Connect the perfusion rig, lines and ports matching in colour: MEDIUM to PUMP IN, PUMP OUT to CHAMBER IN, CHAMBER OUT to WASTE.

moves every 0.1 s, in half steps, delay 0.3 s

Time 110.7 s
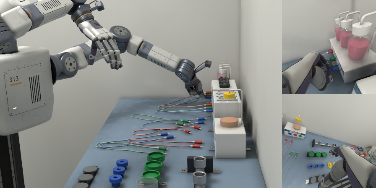C515 R466572610500600500578500438096t515488623i521606624m504606625r487607622l472604602e397541561 L563650774539592505498506400000t516462606i519447608m507455563r490457556l478458551e469575763

hold
L515500496
L508500499
L502500502
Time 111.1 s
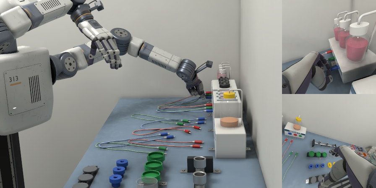C515 R466572610500600500578500438096t515488623i521606624m504606625r487607622l472604602e397541561 L564651774539592505498506400000t516462606i519447608m507455563r490457556l478458551e470578762

L498502504
L498502502
hold
Lt502496497i501506497
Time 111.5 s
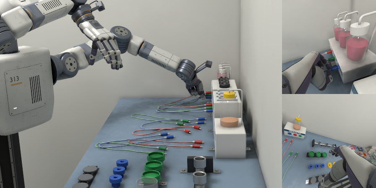C515 R466572609500600500578500437096t515488623i521606624m504606625r487607622l472604602e396541561 L564651774540592504497506400000t516462606i519447608m507455563r490457556l478458551e470576762

Lt502497498i501504498m500501501l501500501
Lt502496498i501505498m500501502r500500501
L500500500i501505497
L502500498i500504498
Lt501498499i500500499m500500502r500501502l500501501
Lt501502499i499494499m500502504l500502504
Lt501505500i499490500m500501505r500501505l501502507
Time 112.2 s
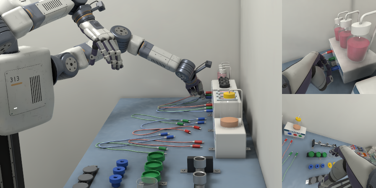C515 R467572610500600500578500437096t515488623i521606624m504606625r487607622l472604602e397541561 L564651775540592504497506400000t517463607i519448608m507456564r490457557l479458552e469575763

Li499491500r500501504l500501506
Lm500500503
L498496500m499499505r500500502l500500502
L490480501r500500502
